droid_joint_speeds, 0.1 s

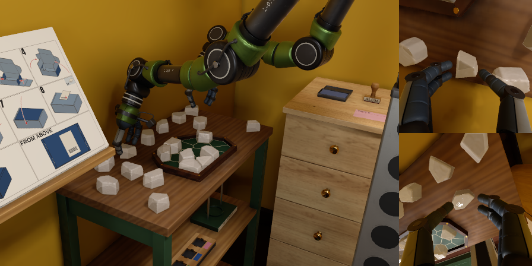R joints 8 14 80 38 -80 107, 581 -228 88, 0 0 -100, -46 -89 0, 45, tips 0 -31 146, 12 30 147, -12 30 147. L joints -15 29 49 -33 -82 -58, 649 121 40, 22 -13 -97, -10 98 -15, 49, tips 0 33 145, 12 -32 147, -12 -33 147. Torso joints 743. Base. Camera -119 1072 641, 43 -80 -42, -87 -49 4

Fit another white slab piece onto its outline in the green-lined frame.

[0.00, 0.00, 0.00, 0.00, 0.00, 0.00, 0.64, 0.000, 0.000, 0.000, 0.000, 0.000, 0.000, 0.000, 0.000, 0.000, -0.01, 0.01, -0.10, -0.01, 0.07, 0.05, 0.61, 0.000, 0.000, 0.000, 0.000, 0.000, 0.000, 0.000, 0.000, 0.000, 0.000, 0.000, 0.000, 0.00]
